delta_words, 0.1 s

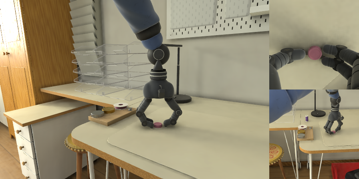R 82 267 606, 0 100 0, -100 0 6, 36, tips 0 -31 159, 15 27 160, -15 28 160. Camera 1011, -1 20 98, 100 3 0

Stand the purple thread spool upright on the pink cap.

R right 0 open 11t500495501i500507500m500506500
